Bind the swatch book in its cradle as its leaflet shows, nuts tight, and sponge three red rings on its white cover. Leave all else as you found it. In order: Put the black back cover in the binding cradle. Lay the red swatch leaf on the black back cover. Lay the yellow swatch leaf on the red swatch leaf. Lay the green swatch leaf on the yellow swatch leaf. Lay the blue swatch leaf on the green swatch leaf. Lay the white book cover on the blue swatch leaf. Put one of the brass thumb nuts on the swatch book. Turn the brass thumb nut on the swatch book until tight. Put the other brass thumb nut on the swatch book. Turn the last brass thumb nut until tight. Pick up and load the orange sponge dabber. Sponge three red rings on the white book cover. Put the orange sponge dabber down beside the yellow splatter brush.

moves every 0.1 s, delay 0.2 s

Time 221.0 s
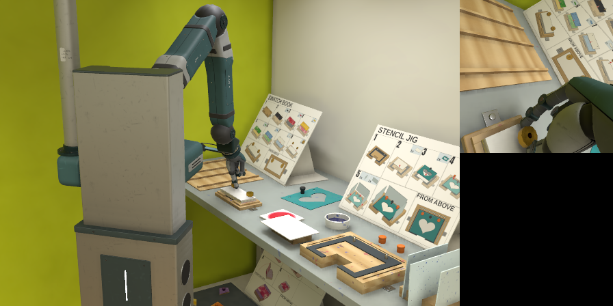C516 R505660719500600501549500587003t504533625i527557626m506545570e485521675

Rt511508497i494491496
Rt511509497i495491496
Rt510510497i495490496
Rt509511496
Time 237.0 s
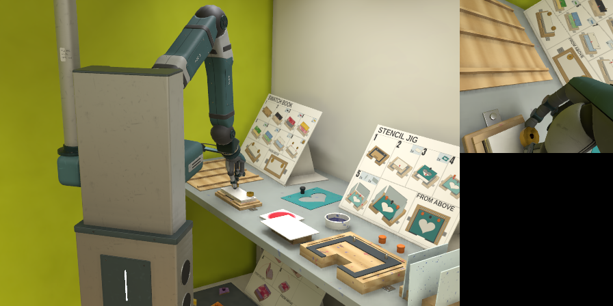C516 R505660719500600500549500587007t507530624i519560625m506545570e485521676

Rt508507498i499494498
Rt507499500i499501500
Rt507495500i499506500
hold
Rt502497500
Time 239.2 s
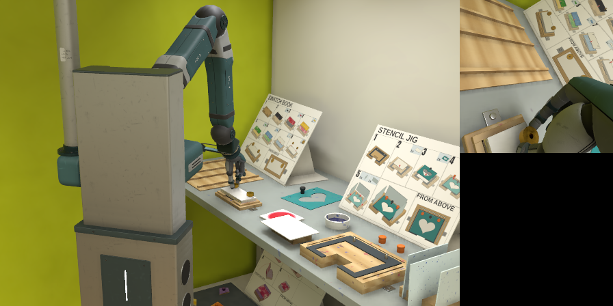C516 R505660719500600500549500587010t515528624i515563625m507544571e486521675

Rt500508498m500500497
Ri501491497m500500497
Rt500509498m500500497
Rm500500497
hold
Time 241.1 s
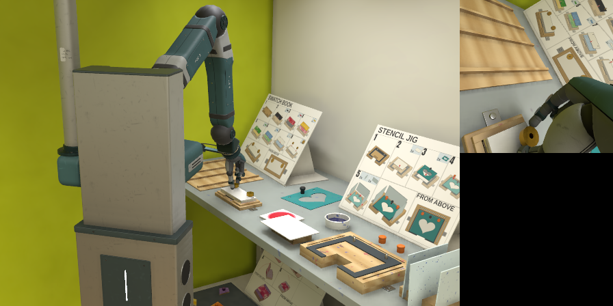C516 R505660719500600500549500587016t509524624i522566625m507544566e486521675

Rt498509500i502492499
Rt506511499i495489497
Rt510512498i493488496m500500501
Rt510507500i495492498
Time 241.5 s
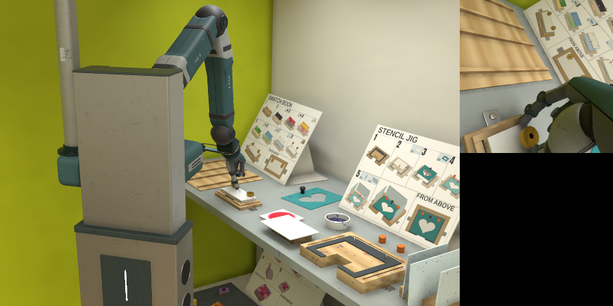C516 R505660719500600500549500587002t501533624i529557624m507544568e486521675

Rt510506499i495492497
Ri495493497
Rt510507498i494493496
Rt511508497i494493496
Rt512508497i494493496m500500501
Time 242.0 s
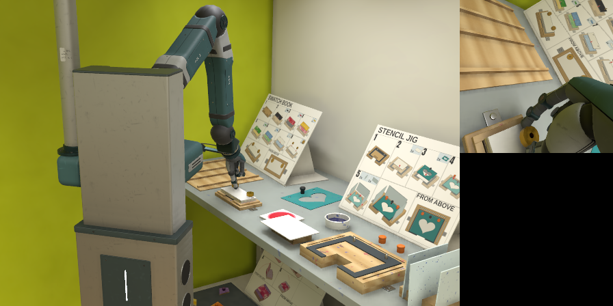C516 R505660719500600500549500587004t504532624i526558625m507544569e486521675

Rt512509497i494492497
Rt512509497i495491497
Ri496491497
Rt507497500i497502500
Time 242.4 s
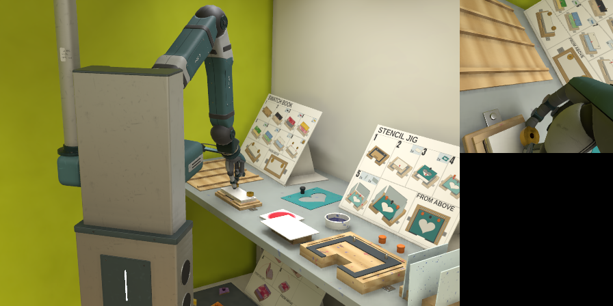C516 R505660719500600500549500587007t508530623i519561625m507544570e485521676

Rt506495500i498505500
Rt505495500i499506500
Rt497497500i504504500
Rt490501500i510500500
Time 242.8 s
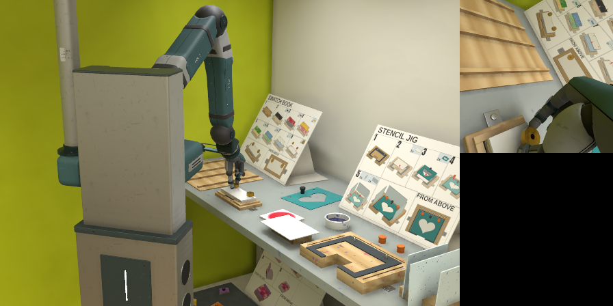C516 R505660719500600500549500587015t515525623i516566625m507544570e485521676

Rt486505500i514495500
Rt487508500i512493500
Rt494508500i505492499
Rt503510500i498490498
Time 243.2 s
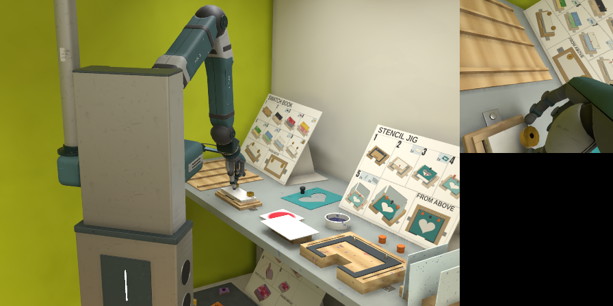C516 R505660719500600500549500587011t502528624i529563625m507544570e486521675

Rt509512499i494488497
Rt511508500i494491498
hold
Rt510507499i495493497
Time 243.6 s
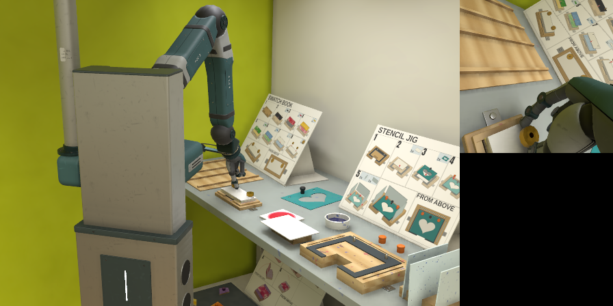C516 R505660718500600500549500587001t503533624i528556624m507544570e486521675

Ri494493497
Rt511507497i494493496
Rt511508497i493493496
Rt512509497i494492496
Rt512510497i495492497
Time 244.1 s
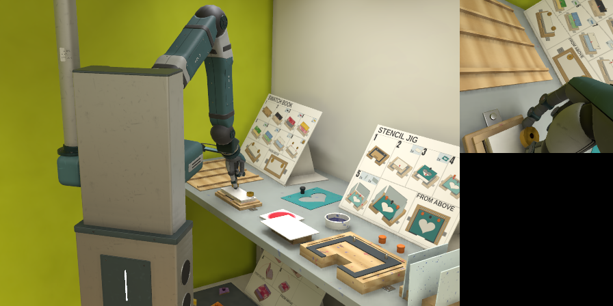C516 R505660719500600500549500587005t506531624i524559625m507544570e486521676

Ri497491497
Rt508498500i497502500
Rt507496500i498504500
Rt505495500i498506500
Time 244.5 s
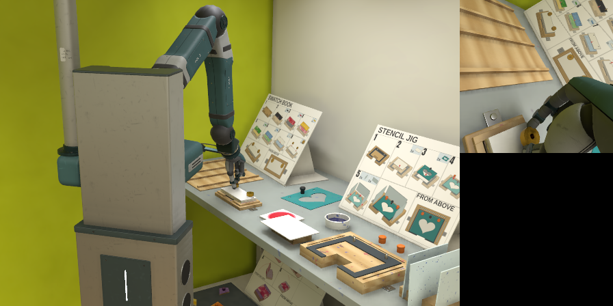C516 R505660719500600500549500587008t509529624i517561625m507544570e485521676

Rt500497500i502504500
Rt492499500i507501500
Rt487503500i513497500
Rt485507500i513493500
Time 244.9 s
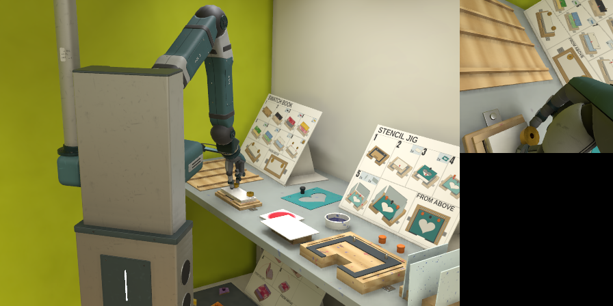C516 R505660719500600500549500587016t514524624i517567625m507544570e486521675

Rt491508500i508492500
Rt500510500i501491499
Rt507512499i495489497
Rt509512498i493488496
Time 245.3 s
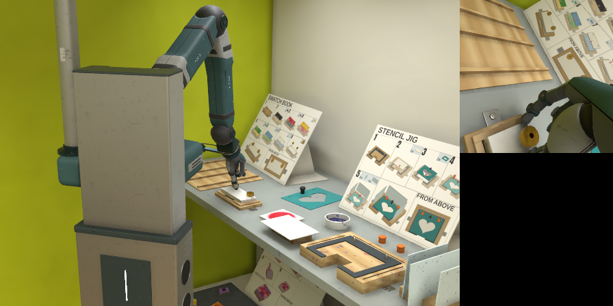C516 R505660719500600500549500587006t499530624i531560625m507544570e486521675

Rt510507499i495492497
Rt510506499i495493497
Rt511506499i495494497
Rt511507498i494494497
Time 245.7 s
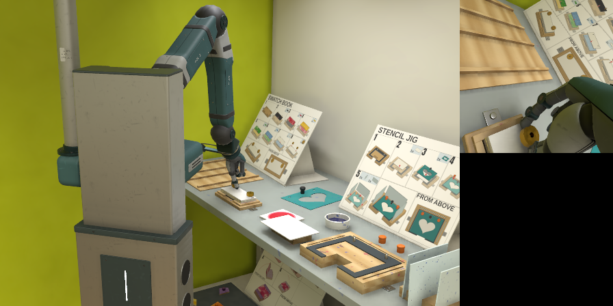C516 R505660719500600500549500587001t502534624i528556624m507544570e486521675

Rt511507498i493493497
Rt512508498i493493497
R501500500500500500500t512509497i494492496
Rt512510497i496492497
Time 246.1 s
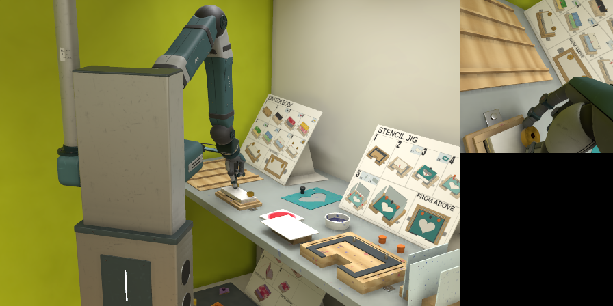C516 R505660719500600500549500587006t506531624i523559625m507544570e485521676

hold
R501500499t507497500i498503500
Rt506495500i498506500
Rt504495500i499506500
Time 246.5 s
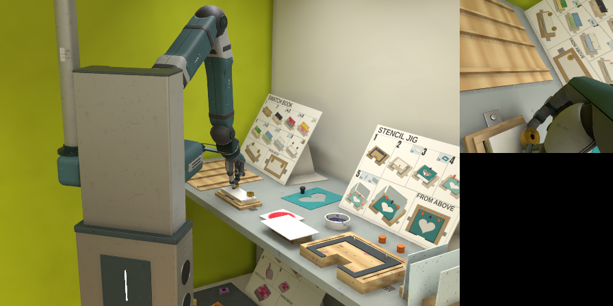C516 R505660719500600500548500587009t510528624i517561625m507544570e485521676

Rt496498500i505503500
Rt489502500i511499500
Rt485506500i514494500
Rt489508500i511493500
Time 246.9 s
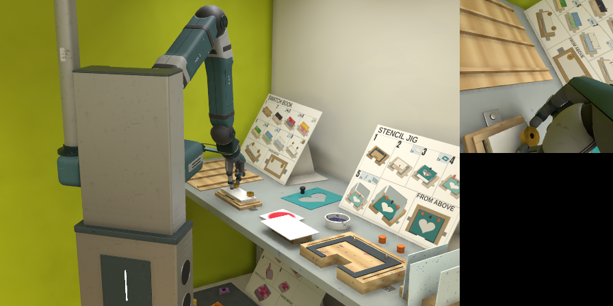C516 R505660719500600500549500587016t512524624i518567625m507544570e486521675

Rt496509500i504492499
Rt505511499i497490498
Rt509512499i493488497
Rt510507500i494491498
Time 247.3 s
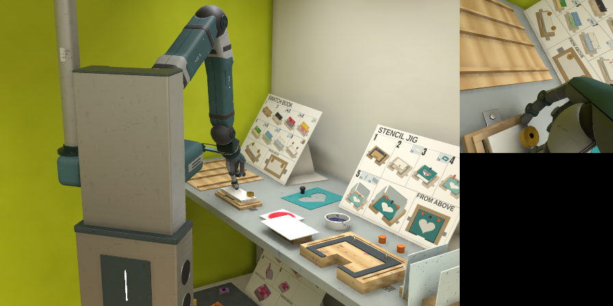C516 R505660719500600500549500587004t500532624i531559624m507544570e486521675

Ri495492497
Rt510506499i495493497
Rt510507498i494493497
Rt511507497i494493496
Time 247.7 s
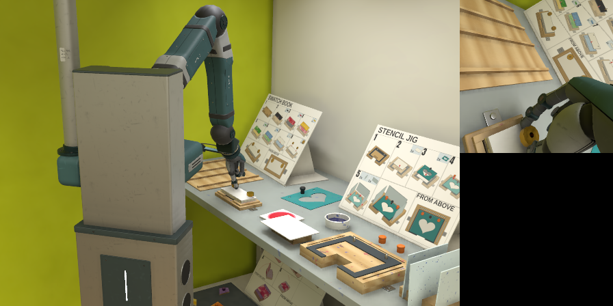C516 R505660719500600500549500587002t504533625i528557625m507544570e485521675

Rt511508497i493493496
Rt512509497i494492496
Rt512510497i495492497
Ri497491497
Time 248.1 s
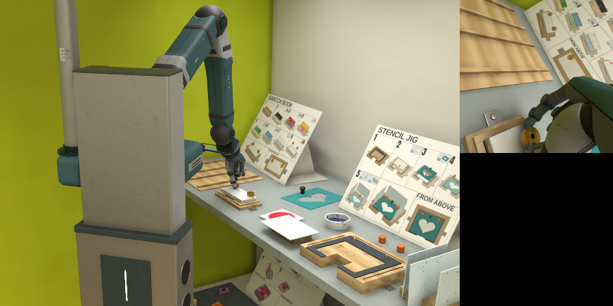C516 R505660719500600500549500587006t507530624i521560625m507544570e485521676

Rt508510497i499491497
Rt506504499i499497499
Rt505497500i499504500
Rt505495500i499506500
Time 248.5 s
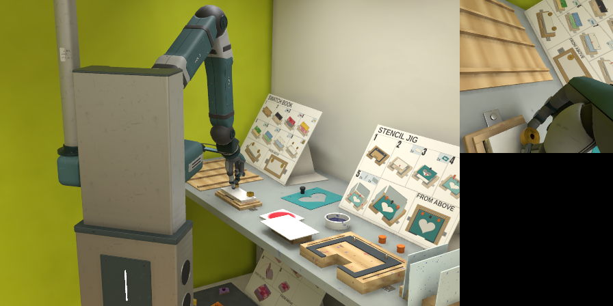C516 R505660719500600500549500587009t510528624i517561625m507544570e485521676

hold
hold
hold
hold
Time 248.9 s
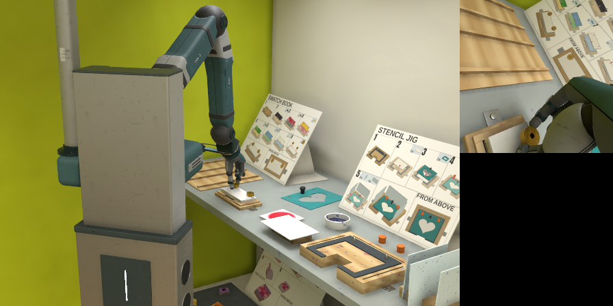C516 R505660719500600500549500587016t515524624i516567625m507544570e486521675

Rm500500501
Rt500501501i499502501m500500502
hold
Rt500499501i500503501m499500502
Ri500502500m499500502
R500501500t500498500
Rm500500502
R500500500
Rt500498500
hold
Rt500499500
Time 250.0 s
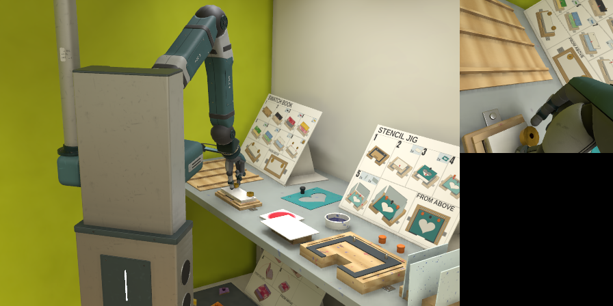C516 R505660719500600500549500587020t515522624i515571626m506544574e486521675

Rt500501500
Rt500501500
Rt500504500i500495500
Rt500505500i500494500
Rt500505500i500494500
Rt500504500i500494500
Rt500504500i500494500
Rt500499500i500494500
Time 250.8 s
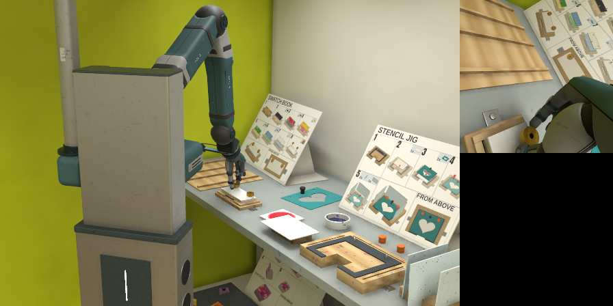C516 R505660719500600500549500587013t515526624i515566626m506544574e486521675

Rt500504499i500495498
R500501500t500508498i501492497m500500498
Rt501510498i502491497m500500497
R500502499i501492498
Rm500500497
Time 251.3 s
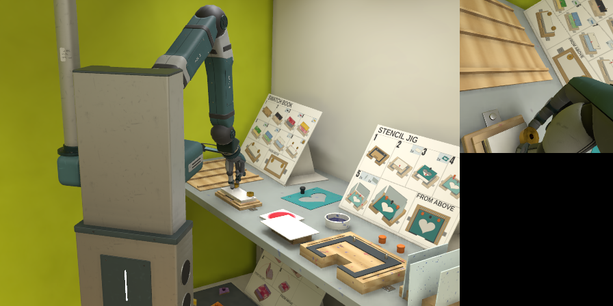C516 R505660719500600500549500587011t515527624i516562625m506544572e486521676

R500501500t501509498i501491497m500500497
Rt501510497i502489496m500500497
Rt501512497i502488496m500500497
Rm500500497
Rm500500497
Rm500500497
R500502500
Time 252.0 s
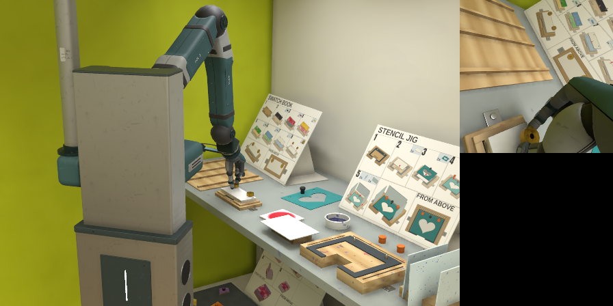C516 R505660719500600500549500587010t515528624i516562625m506544567e486521676

Rm500500497
hold
R501501500
R501501499500500500500
hold
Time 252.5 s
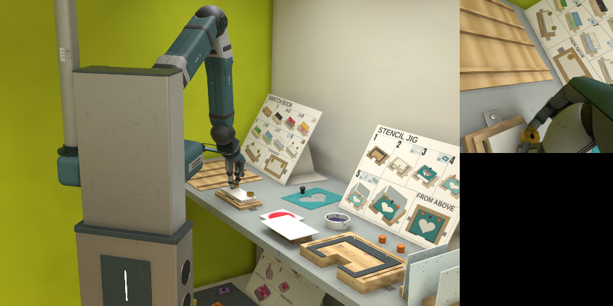C516 R505660719500600500549500587010t515528624i516562625m506544563e485521676

hold
R500500500t501507498i501493498
Rt500501500i500499500
Rt500498500i500502500
Rt500496500i500504500
Rt500492500i500509500m500500502
Rt500492500i500510500m500498504
Rt500492500i500507500m500500507
Rm500500506
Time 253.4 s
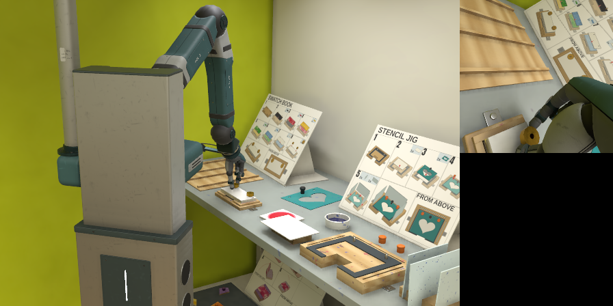C516 R505660719500600500549500587019t515522624i515569625m506544564e486521675

Rt500499500m500500506
Rt500502500m500500505
hold
hold
